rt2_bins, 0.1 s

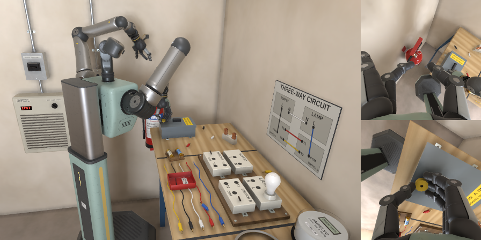R 396 -69 104, 0 -2 -100, 98 -17 1, 23, tips 0 -20 144, 23 14 146, 0 21 147, -23 15 145. L 498 172 457, 54 -9 -84, -15 -99 1, 27, tips 0 24 145, 23 -102 130, 0 -21 146, -23 -102 130. Base. Camera -701 -1109 721, 72 59 -38, 64 -77 2

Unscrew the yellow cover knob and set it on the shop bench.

0 128 128 132 128 127 129 239 128 128 128 128 128 128 128 128 128 128 128 128 128 128 128 128 128 128 199 128 128 128 128 128 128 128 128 128 128 128 128 128 128 128
